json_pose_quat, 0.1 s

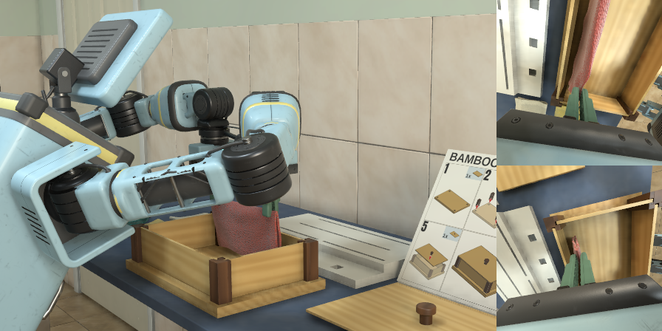R 463 -296 159, -1 -1 -100, -100 -1 1, 6. L 462 -96 158, 1 0 -100, -100 0 -1, 4. Base. Camera -408 -1459 503, 57 81 -17, 82 -58 -2
{"right": {"position": [0.463, -0.296, 0.159], "rotation": [0.007, 0.709, -0.705, 0.001], "gripper": 0.006}, "left": {"position": [0.462, -0.096, 0.158], "rotation": [0.002, -0.707, 0.707, -0.004], "gripper": 0.004}, "base": [0.000, 0.000, 0.000]}

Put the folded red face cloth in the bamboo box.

{"right": {"position": [0.441, -0.296, 0.139], "rotation": [0.007, 0.710, -0.705, 0.001], "gripper": 0.008}, "left": {"position": [0.441, -0.095, 0.137], "rotation": [0.001, -0.708, 0.707, -0.003], "gripper": 0.000}}
